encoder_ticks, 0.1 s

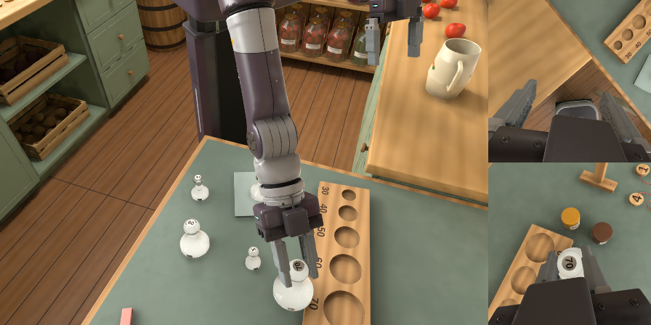R joints 16 63 31 48 -3 -2 3, 673 -364 117, 62 -17 -77, -27 -96 0, 35. L joints -15 14 30 117 1 -6 -1, 439 88 247, 41 -11 -91, -26 -97 0, 94. Torso joints 810. Camera 844 -586 657, -57 39 -73, 56 83 0
2230,2761,2402,2594,2011,2028,2079,35,1878,2213,2391,3377,2058,1975,2038,94,810

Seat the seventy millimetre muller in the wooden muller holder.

2217,2780,2414,2543,2019,2050,2075,25,1878,2213,2391,3377,2056,1975,2039,94,811
